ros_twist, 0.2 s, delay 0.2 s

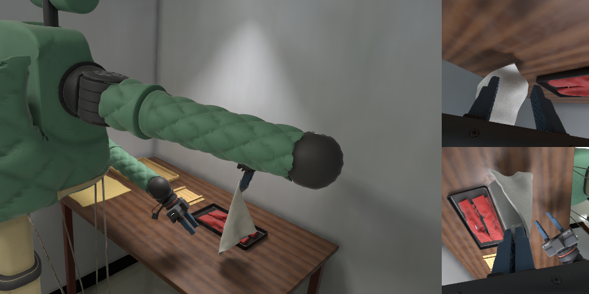R 561 -368 360, 0 24 -97, -100 -1 0, 3. L 480 -207 129, 37 -60 -71, 83 56 -5, 44. Base. Camera -443 -1088 957, 71 60 -35, 67 -74 9

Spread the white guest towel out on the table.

right_twist: {linear: {x: 0.000, y: 0.048, z: 0.011}, angular: {x: -0.06, y: 0.08, z: -0.48}}
right_gripper: {position: 0.000}
left_twist: {linear: {x: -0.017, y: 0.016, z: -0.001}, angular: {x: 0.04, y: 0.06, z: 0.28}}
left_gripper: {position: 0.044}
cmd_vel: {linear: {x: 0.000, y: 0.000}, angular: {z: 0.00}}
